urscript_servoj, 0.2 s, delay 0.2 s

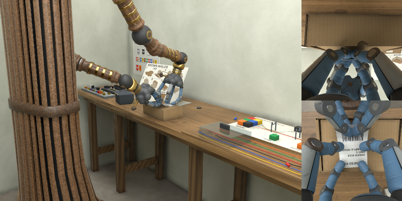R joints 3 31 -2 42 8 -94 -26, 635 -230 96, -34 13 -93, 87 42 -26, 53, tips 0 -38 179, 38 0 179, 2 35 178, -35 -3 177. L joints -16 7 -45 64 -53 -38 33, 570 -203 94, 77 -26 -58, -16 80 -58, 0, tips 0 10 178, 9 -1 178, -1 -11 178, -11 0 177. Torso joints 704. Base. Camera -1089 -1367 594, 78 58 -23, 59 -81 -1
servoj([0.0532, 0.5435, -0.0315, 0.7332, 0.1403, -1.6320, -0.4624]) # right
rq_move(186) # right
set_thumb([0.000, -0.038, 0.179]) # right
set_index([0.038, 0.000, 0.179]) # right
set_middle([0.002, 0.035, 0.178]) # right
set_ring([-0.035, -0.003, 0.177]) # right
servoj([-0.2864, 0.1275, -0.7832, 1.1201, -0.9336, -0.6693, 0.5835]) # left
rq_move(254) # left
set_thumb([0.000, 0.010, 0.178]) # left
set_index([0.009, -0.001, 0.178]) # left
set_middle([-0.001, -0.011, 0.178]) # left
set_ring([-0.011, 0.000, 0.177]) # left
set_torso([0.704])
set_base([0.000, 0.000, 0.0000])

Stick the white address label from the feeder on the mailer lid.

servoj([0.0532, 0.5494, -0.0309, 0.7114, 0.1420, -1.6237, -0.4655]) # right
rq_move(179) # right
set_middle([-0.002, 0.040, 0.180]) # right
set_ring([-0.041, 0.003, 0.180]) # right
servoj([-0.2841, 0.1261, -0.7821, 1.1258, -0.9273, -0.6695, 0.5750]) # left
rq_move(253) # left
set_thumb([0.000, 0.011, 0.178]) # left
set_index([0.010, -0.001, 0.178]) # left
set_middle([-0.001, -0.012, 0.178]) # left
set_ring([-0.012, 0.000, 0.177]) # left
set_base([0.000, 0.000, 0.0003])
